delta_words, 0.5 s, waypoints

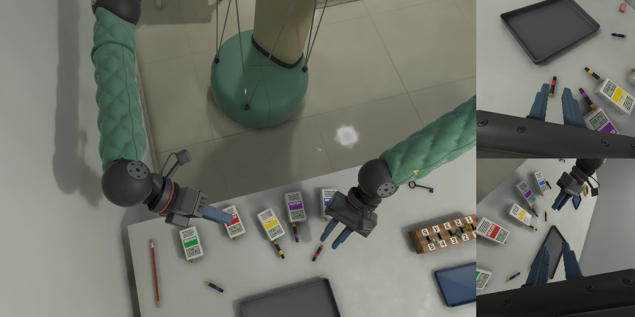R -31 688 102, 79 57 -22, 55 -82 -13, 22. L 234 851 72, -38 72 -58, -84 0 54, 22. Camera 923, 0 95 32, 100 0 0

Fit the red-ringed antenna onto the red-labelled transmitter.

R right 1 down 1 tipaway 0 L left 7 down 57 near 16 cw 2
